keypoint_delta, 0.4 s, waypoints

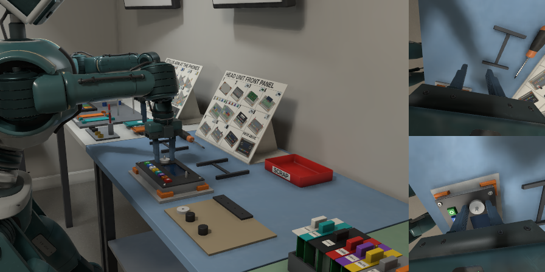R -129 454 1339, 0 100 0, 89 0 46, 40. L -192 377 1551, 0 100 1, 87 0 50, 43. Base. Camera 507, 0 27 96, 100 0 0

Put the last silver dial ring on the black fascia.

R503465487484501494516500510 L500500500 B500500500
